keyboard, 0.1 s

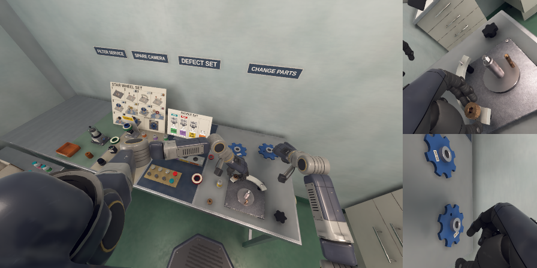R 409 583 384, 49 83 28, -50 0 87, 24, tips 15 20 124, 16 73 126, 6 44 74, -10 40 66, -21 39 59. L 168 626 300, 1 100 0, -97 1 24, 30, tips 14 -24 124, 24 -69 125, 6 -70 125, -9 -41 63, -21 -39 57. Base. Camera 1576, 0 73 68, 100 0 0

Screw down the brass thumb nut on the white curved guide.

L> q9
